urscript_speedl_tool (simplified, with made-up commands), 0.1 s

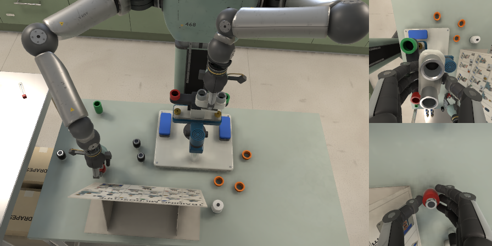R -274 1141 513, 0 100 1, 4 -1 100, 30, tips 0 -24 145, 23 18 146, 0 24 147, -23 19 146. L 133 853 649, 0 100 0, -14 0 -99, 41, tips 0 30 144, 23 -29 146, 0 -29 146, -23 -29 146. Base. Camera 1182, 4 84 54, 100 -5 0

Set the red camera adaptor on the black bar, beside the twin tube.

right: speedl(in_tool([0.000, 0.000, 0.000, 0.00, 0.00, 0.00]), a=5)
right: rq_move(225)
right: set_thumb([0.000, 0.000, 0.000])
right: set_index([0.000, 0.000, 0.000])
right: set_middle([0.000, 0.000, 0.000])
right: set_ring([0.000, 0.000, 0.000])
left: speedl(in_tool([-0.116, -0.148, -0.016, 0.00, 0.00, -0.26]), a=5)
left: rq_move(201)
left: set_thumb([0.000, 0.000, 0.000])
left: set_index([0.000, 0.000, 0.000])
left: set_middle([0.000, 0.000, 0.000])
left: set_ring([0.000, 0.000, 0.000])
set_base([0.000, 0.000, 0.00])
